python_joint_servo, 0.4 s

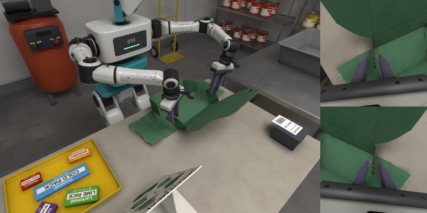R joints 98 17 -100 69 -69 79 32, 537 -37 93, -7 22 -97, 29 -93 -23, 34. L joints 97 53 -97 83 -74 84 19, 515 292 93, -3 -23 -97, -16 -96 23, 34. Torso joints 282. Base. Camera 999 -523 734, -58 49 -65, 64 77 1
right.servo_j([1.705, 0.294, -1.740, 1.199, -1.210, 1.374, 0.556])
right.gripper.move(0.034)
left.servo_j([1.690, 0.932, -1.690, 1.443, -1.285, 1.470, 0.327])
left.gripper.move(0.034)
torso.move(0.282)
base.move(0.000, 0.000, 0.000)

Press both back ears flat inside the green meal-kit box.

right.servo_j([1.678, 0.290, -1.753, 1.210, -1.235, 1.338, 0.561])
right.gripper.move(0.000)
left.servo_j([1.657, 0.926, -1.697, 1.450, -1.299, 1.432, 0.331])
left.gripper.move(0.000)
